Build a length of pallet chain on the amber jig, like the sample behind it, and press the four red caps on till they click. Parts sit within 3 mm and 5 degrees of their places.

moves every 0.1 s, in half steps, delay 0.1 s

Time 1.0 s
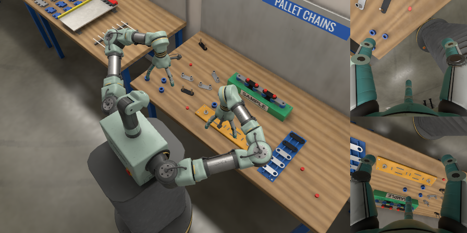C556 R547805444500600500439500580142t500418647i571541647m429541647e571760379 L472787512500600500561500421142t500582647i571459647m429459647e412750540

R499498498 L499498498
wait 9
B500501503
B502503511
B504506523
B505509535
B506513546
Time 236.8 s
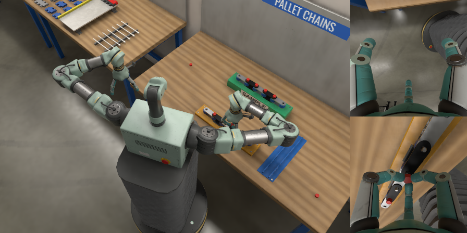C556 R565847469500600500430500428013t500483632i512507632m489507632e613787418 L413821524500600500594500465142t500582647i571459647m429459647e349770498

hold
R501502498
R500508500
R500510500
R500510500
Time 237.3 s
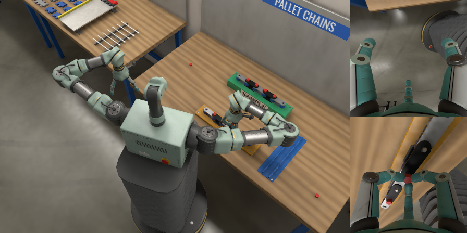C556 R565848469500600500430500428013t500483632i512507632m489506632e613787418 L413821524500600500594500465142t500582647i571459647m429459647e349770498

R501510498
R501510498
R501512498
R501514498
R499516498
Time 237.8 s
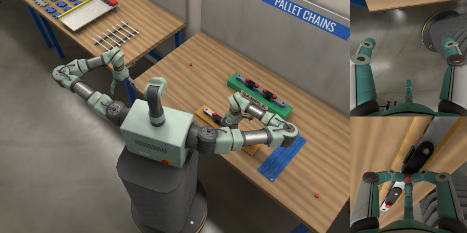C556 R565851469500600500430500428013t500483632i512507632m489506632e613789418 L413821524500600500594500465142t500582647i571459647m429459647e349770498

R499516498
hold
R501512498500500500500
R501508498t500515491i481489484m519489484
R501500498
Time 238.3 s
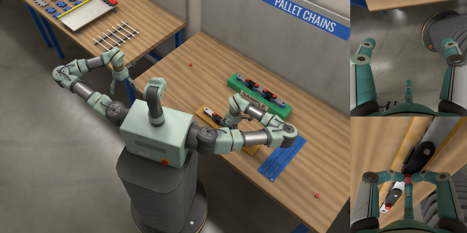C556 R565852469501600501430501428014t500482631i512507632m489506631e613789417 L413821523500600500594500465142t500582647i571459647m429459647e349770498

R501496498
R501492498
hold
hold
hold
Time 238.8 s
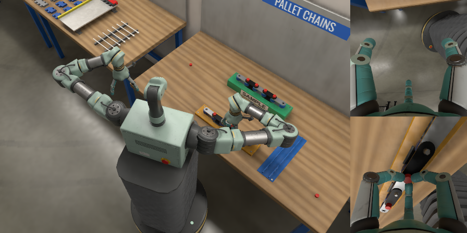C556 R566852469500600500430500428013t500483632i512507632m489507632e613789417 L413821524500600500594500465142t500582647i571459647m429459647e349770498

R499496498t500507495i489494492m510494492
R499498498t500500499i499500500m501500500
Rt500498500i501501500m499501500
Rt500497500i503501500m497501500
Rt500496500i503502500m497502500
R499496498t500492501i508505500m491505500
R501486498t500488500i513507500m486508500
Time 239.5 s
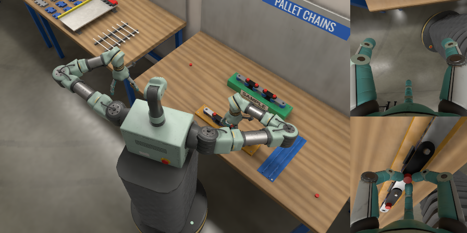C556 R565852469500600501430501428019t500480632i514508633m487508632e613789417 L413821524500600500594500465142t500582647i571459647m429459647e349770498

R504472495t500491500i511506500
R516462482m492504500
R533462464t500499500
R560468438
R580478417
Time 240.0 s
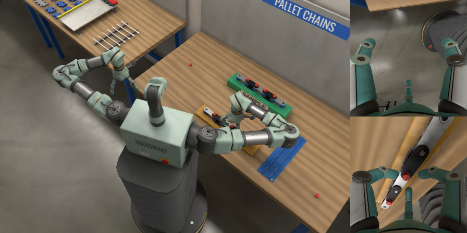C556 R567847468501600501430501428045t500469632i526515633m474515632e614786413 L413821524500600500594500465142t500582647i571459647m429459647e349770498

R595484405
R598492401
R598496401
R598500401e462468368
R598500401e455472376
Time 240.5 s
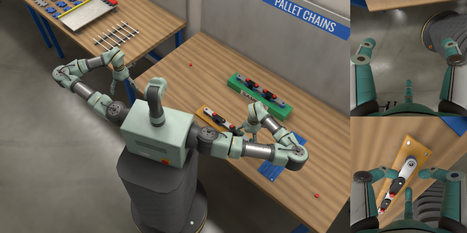C556 R587844448500600501430501428046t500469633i527515633m473515633e612778382 L413820523500600500594500465142t500582647i571459647m429459647e349770498

R598502401e452480394
R596502401
R596506401
R596508401
R597508403
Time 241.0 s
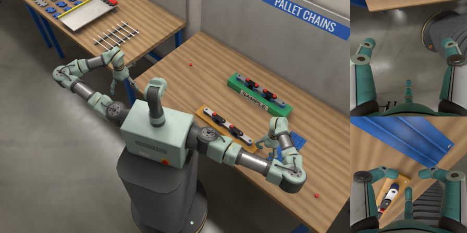C556 R607844429500600501430501428046t500469633i527515633m473515633e601772357 L413820524500600500594500465142t500582647i571459647m429459647e349771498

R597510403e470490460
R595510403
R595512403
R596514401
R595516403e499506498
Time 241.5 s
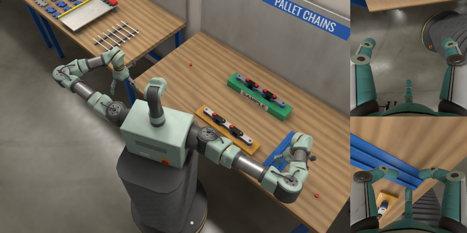C556 R631847406500600501430500428046t500469633i527515633m473515633e594769348 L414821524500600500594500465142t500582647i571459647m429459647e349770498

R595518403498502499500
R595520405
R594524407
R586528413
R575532422
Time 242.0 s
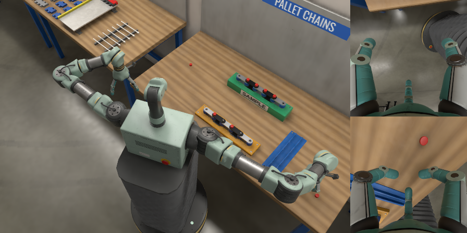C556 R650851387499600500430500429046t500469633i527515633m473515633e596770350 L413821524500600500594500465142t500582647i571459647m429459647e349771498

R554530445
R533524466e515524521
R513514485
R502504492
hold
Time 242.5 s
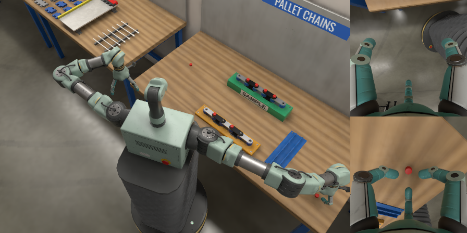C556 R664859374500600500430500429046t500469633i527515633m473515633e600775356 L414821524500600500594500465142t500582647i571459647m429459647e349771498

hold
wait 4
R496496499
hold
hold
hold
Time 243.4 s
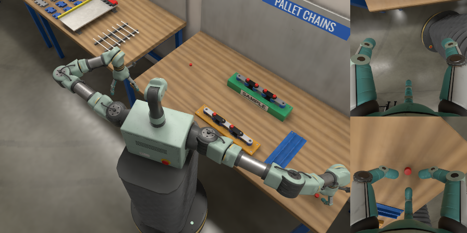C556 R664859373500600500430500429046t500469633i527515633m473515633e600775356 L414820524500600500594500465142t500582647i571459647m429459647e349771498

R498506501t500504500i495497500m504498500
R499514502
R499528504m504498500
R499534502t500505500i495497500m504497500
R499534502t500505500i495497500m504497500
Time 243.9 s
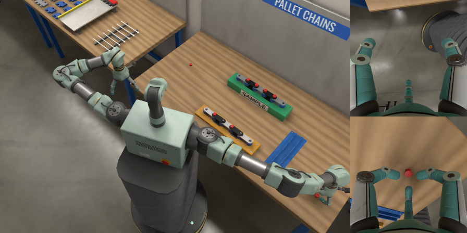C556 R664862374500600500430500429037t500473632i522513633m477513632e601776356 L414821524500600500594500465142t500582647i571459647m429459647e349771498

R498526499501500498500i495497500m504497500
R498514499t500503500i495497500m504498500
Rt500503500i495497500m504498500
Rt500503500i495497500m504498500
Rt500504500i495497500m504498500
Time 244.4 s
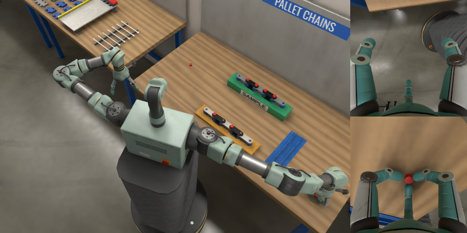C556 R664867374501600500430500429023t500479633i515509633m483510633e602778358 L414820524500600500594500465142t500582647i571459647m429459647e349771498

R498498499t500504500i495497499m504498500
Rt500504500i495497499m504498500
Rt500499500i499500500m502499500
R498494499t500505497i492496495m507496495
R496486501t500511492i485492487m515491488
R491476504t500516489i480489481m520489482
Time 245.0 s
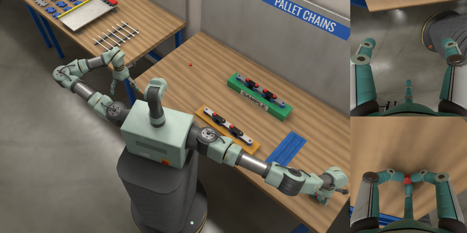C556 R664867374501600500430500429015t500482633i511506633m486508633e602778358 L414821524500600500594500465142t500582647i571459647m429459647e349771498

R473466521t500514490i482489483m519489483
R452460542
R431460565t500510494i486491488m515491488e475476464
R417462578t500509494i487492489m514492489e475480465
R410466586e479484473
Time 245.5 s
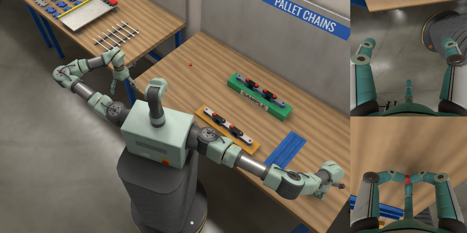C556 R657861380501600500430500429013t500483632i510506632m487508632e598773353 L414820523500600500594500465142t500582647i571459647m429459647e349771498

R408468588e486484483
R408472588t500511493i485491487m515491487e492488491
R406472587t500510493i486492488m515491488e497492497
R405474589t500509494i487492489m514492489e506498508
R405476589e512500516
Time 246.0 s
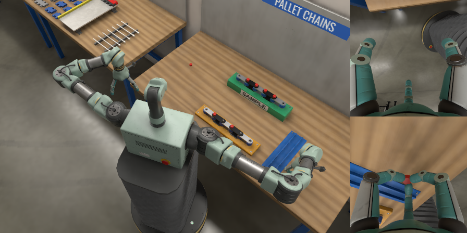C556 R638855399501600500430501429013t500483632i510506632m487508632e595770349 L414821524500600500594500465142t500582647i571459647m429459647e349771498

R407478589e519506522
R407480589
R407478589
R405480589
R405482589
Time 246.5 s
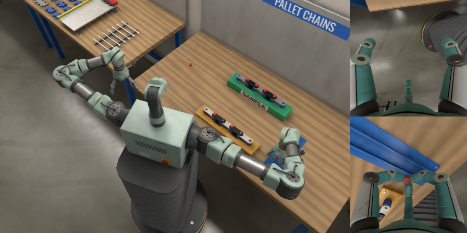C556 R617850419501600500430501429013t500483632i510506632m487508632e599771354 L413820524500600500594500465142t500582647i571459647m429459647e349771498

R405482589
R407484589
R407484589
R407488589
R406490587
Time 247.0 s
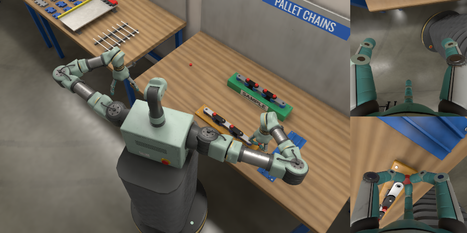C556 R599847437501600500430501429013t500483632i510506632m487508632e608776371 L413821524500600500594500465142t500582647i571459647m429459647e349771498

R414494581
R423498571
R445504553e513516589
R463508533
R483508514
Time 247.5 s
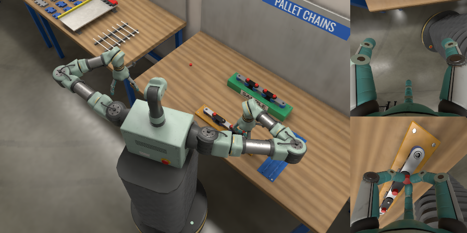C556 R580846455501600500430500429013t500483632i510506632m487508632e614782396 L413821524500600500594500465142t500582647i571459647m429459647e349771498

hold
hold
hold
hold
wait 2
R501498498
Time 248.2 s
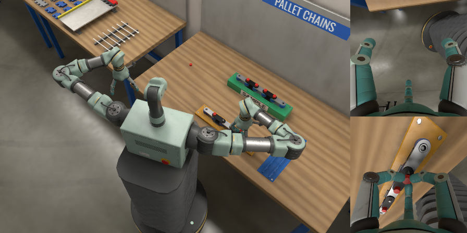C556 R577847458501600500430500429013t500483632i510506632m487508632e614782399 L413821524500600500594500465142t500582647i571459647m429459647e349771498

Ri487492490m514491489
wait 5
R502502494
R502508492502500501500
R502512492
R501510496
R501510498
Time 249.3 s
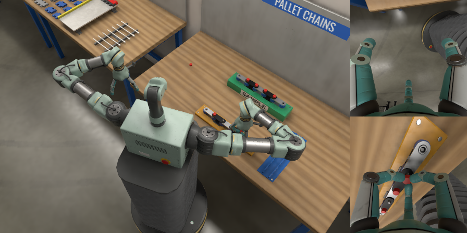C556 R577848457500600500430501429013t500483632i510506632m487508632e614783398 L413821524500600500594500465142t500582647i571459647m429459647e349771498

R501510498
R499512498
R499514498
R498516499
R501516498i487492489m515490488
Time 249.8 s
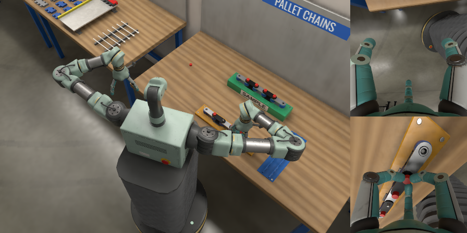C556 R577851457500600501430501429013t500483631i510506632m487508632e614783398 L413821524500600500594500465142t500582647i571459647m429459647e349771498

R501516498t500511494i485491487m516489486
R501512498t500513493i483490486m518489485
R501506498t500514491i481490483m519490485
R501500498i481490484
R501496498
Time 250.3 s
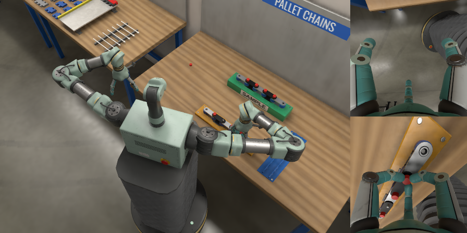C556 R577852457501600501430501429013t500482631i510505631m487507631e614784398 L413821524500600500594500465142t500582647i571459647m429459647e349771498

R501492498
hold
hold
hold
Rt500507496i490494492m510494493
R499498498t500500499i499500500m501500500
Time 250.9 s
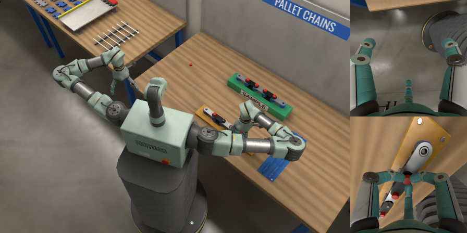C556 R577852457500600501430501429013t500483632i510505632m487508632e614784398 L413821524500600500594500465142t500582647i571459647m429459647e349771498

Rt500498500i501501500m499501500
Rt500497500i503501500m498501500
Rt500496500i503502499m497502499
R500496500t500492501i511506500m493504500
R501486498t500487503i517510502m486508503
R499472502
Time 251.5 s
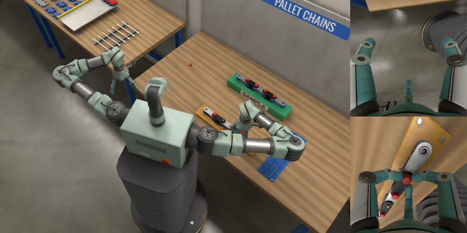C556 R577851457500600501430501429027t500476632i516509632m482511632e614784398 L413821524500600500594500465142t500582647i571459647m429459647e349771498

R503460520m491505502
R506454543
R512456579500502500500
R515462604
R518470624500504500500
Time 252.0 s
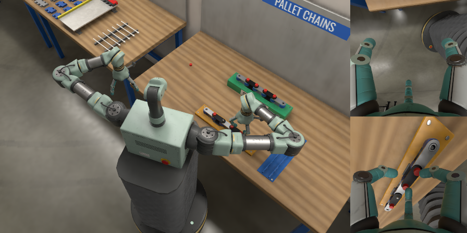C556 R579843466500600501429501429051t500467635i529516634m471517634e615782403 L413821523500600500594500465142t500582647i571459647m429459647e349771498

R517478626
R516486617500504500500
R514492602e481496594
R512500574e484496568
R509504548
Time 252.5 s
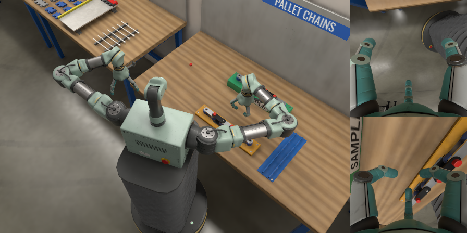C556 R582840492500600500428500431051t500467635i529516634m471517634e612782426 L413821524500600500594500465142t500582647i571459647m429459647e349771498

R504506522
hold
hold
hold
hold
B503506503
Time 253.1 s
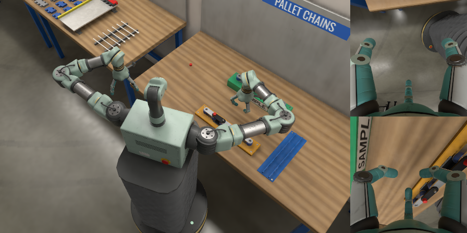C556 R583841497500600500428500431051t500467635i529516634m471517634e611782432 L413821524500600500594500465142t500582647i571459647m429459647e348771498

B509515508
B516527514
B521538519
B526548524
B530555528
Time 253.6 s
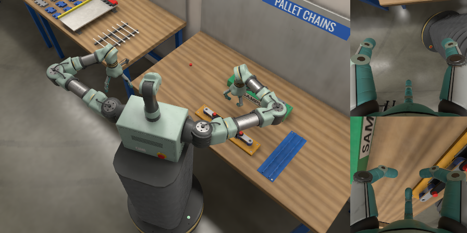C556 R574841508500600501430500429051t500467635i529516634m471517634e603782445 L404820529499600500595501468142t500582647i571459647m429459647e339771502

B533560530
R501496496500502500500 B534562531
B533561531
B531558530
B529553527
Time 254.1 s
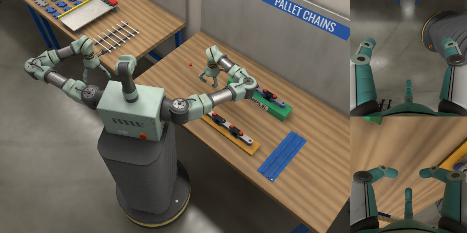C556 R537841547500600500438500422051t500467635i529516634m471517634e577782483 L366821549500600500598500479142t500582647i571459647m429459647e309771512

B525545523
R504498495 B520536519
B514525513
B508513507
hold
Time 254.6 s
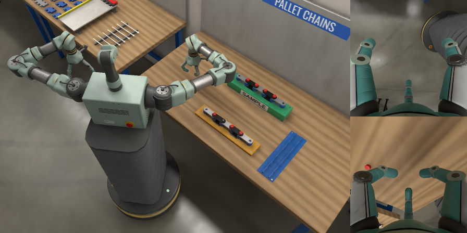C556 R514841567500600500443500418051t500467635i529516634m471517634e556782508 L342821558500600500599499486142t500582647i571459647m429459647e286771518

hold
hold
hold
hold
hold
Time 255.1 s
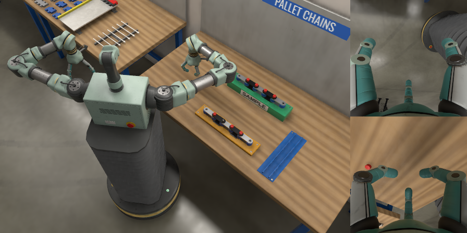C556 R514841567500600500443500418051t500467635i529516634m471517634e555782510 L343820557500600500599500486142t500582647i571459647m429459647e285771518

hold
hold
hold
hold
hold
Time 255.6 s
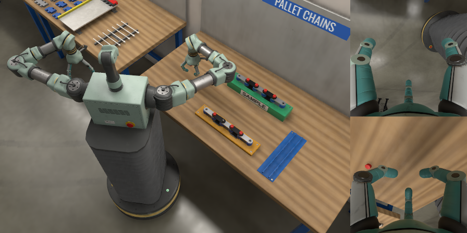C556 R514841567500600500443500418051t500467635i529516634m471517634e555782510 L342821557500600500599500486142t500582647i571459647m429459647e285771518

R499498510
R499498525
R497508551500502500500
R499518575
R497532597500504500500
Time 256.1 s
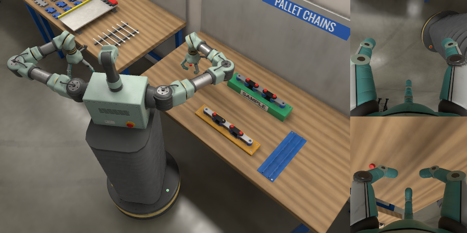C556 R514841571500600500443500418051t500467635i529516634m471517634e553782513 L342821557500600500599500486142t500582647i571459647m429459647e285771518

R498540608
R495546611500504500500
R496550607502504499500
R497550595502504499500
R498548577
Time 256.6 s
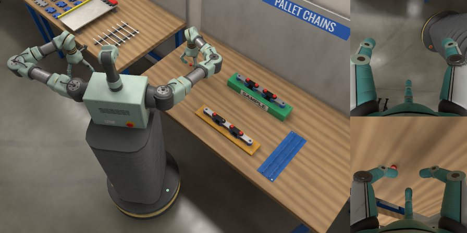C556 R513850594499600499441499419051t500467635i529516634m471517634e540786529 L342821558500600500599500486142t500582647i571459647m429459647e285771518

R499538552
R500528529
R501514511
hold
hold
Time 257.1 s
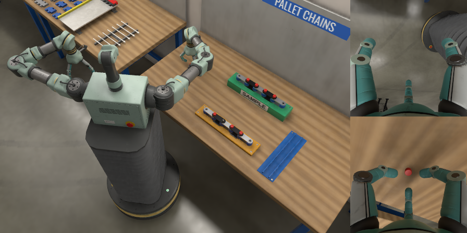C556 R512859606500600500440500420051t500467635i529516634m471517634e529791538 L342821557500600500599500486142t500582647i571459647m429459647e285771518

hold
R501498498500502500500
hold
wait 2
R501504498t500505498i496498498m504498498
R501514498t500506498
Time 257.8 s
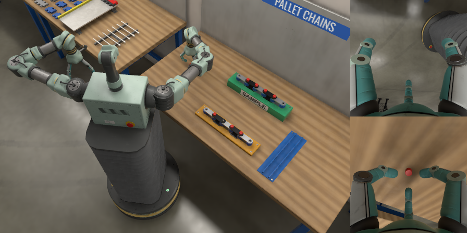C556 R512859606500600500439500420051t500467635i529516634m471517634e529791538 L342821557500600500599500486142t500582647i571459647m429459647e285771518

R499528498t500505498m504498498
R499536498502498501500i495497500m504497500
R499534498t500499500m504497500
R501526498t500501500i496498500m504497500
R501516496500500500500t500506500i496498500m505498500
